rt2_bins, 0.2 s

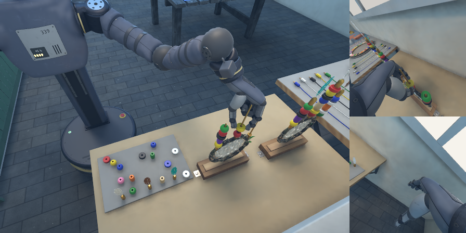R 540 -220 1035, 0 0 -100, 100 0 0, 96, tips 15 -12 123, 21 106 124, 4 106 125, -13 107 122, -28 104 102. L 715 474 967, 28 -19 -94, -54 -84 1, 11, tips 15 -27 124, 15 -64 126, 7 -43 67, -10 -41 60, -22 -40 55. Base. Camera 907 179 1362, -57 27 -77, 41 91 2

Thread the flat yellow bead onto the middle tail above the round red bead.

0 128 128 128 128 128 128 0 128 128 128 128 128 128 128 128 128 128 128 128 128 128 128 127 128 120 128 128 128 223 127 132 129 128 124 129 128 128 128 128 128 128 128 128 128 128 128 128
